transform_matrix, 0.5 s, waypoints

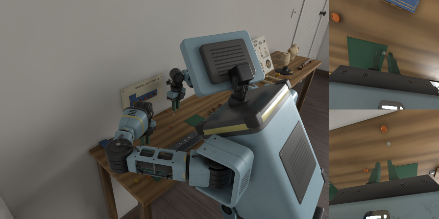R 571 -181 876, 1 1 -100, -9 -100 -1, 20. L 527 130 832, 0 1 -100, -10 -100 -1, 20. Base. Camera -144 779 1623, 54 -65 -53, -77 -64 -1
right matrix: 0.995 -0.095 0.009 0.571 -0.095 -0.995 0.005 -0.181 0.009 -0.006 -1.000 0.876; gripper: 0.020
left matrix: 0.995 -0.099 -0.004 0.527 -0.099 -0.995 0.007 0.130 -0.005 -0.007 -1.000 0.832; gripper: 0.020
base: 0.000 0.000 0.000

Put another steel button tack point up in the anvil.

right matrix: 0.996 -0.094 0.013 0.614 -0.094 -0.996 0.001 -0.210 0.013 -0.002 -1.000 0.833
left matrix: 0.995 -0.098 -0.005 0.527 -0.098 -0.995 0.001 0.130 -0.005 -0.001 -1.000 0.832
